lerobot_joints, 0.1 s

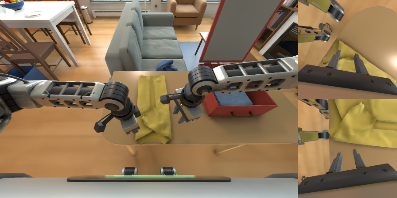R joints 84 44 -105 128 -105 74 -24, 316 -124 103, 0 7 -100, 94 33 2, 34. L joints 64 35 -90 129 63 -86 29, 284 66 86, 2 -10 -99, 91 42 -2, 42. Torso joints 431. Base. Head 0 54. Camera 113 0 514, 58 0 -81, 0 -100 0
{"right_j1.pos": 84.4, "right_j2.pos": 44.2, "right_j3.pos": -104.8, "right_j4.pos": 127.8, "right_j5.pos": -104.8, "right_j6.pos": 74.1, "right_j7.pos": -23.8, "right_grip.pos": 31, "left_j1.pos": 64.4, "left_j2.pos": 34.7, "left_j3.pos": -90.3, "left_j4.pos": 129.0, "left_j5.pos": 62.5, "left_j6.pos": -86.1, "left_j7.pos": 29.2, "left_grip.pos": 39, "t1.pos": 430.8, "forward.pos": 0.0, "left.pos": 0.0, "turn_left.pos": 0.0, "pan.pos": 0.1, "tilt.pos": 54.4}

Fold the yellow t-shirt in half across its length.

{"right_j1.pos": 81.1, "right_j2.pos": 44.9, "right_j3.pos": -104.7, "right_j4.pos": 129.9, "right_j5.pos": -108.0, "right_j6.pos": 70.9, "right_j7.pos": -16.3, "right_grip.pos": 31, "left_j1.pos": 63.6, "left_j2.pos": 35.7, "left_j3.pos": -91.5, "left_j4.pos": 129.8, "left_j5.pos": 60.9, "left_j6.pos": -82.8, "left_j7.pos": 22.5, "left_grip.pos": 39, "t1.pos": 430.8, "forward.pos": -0.1, "left.pos": 0.0, "turn_left.pos": 0.0, "pan.pos": 0.1, "tilt.pos": 54.4}
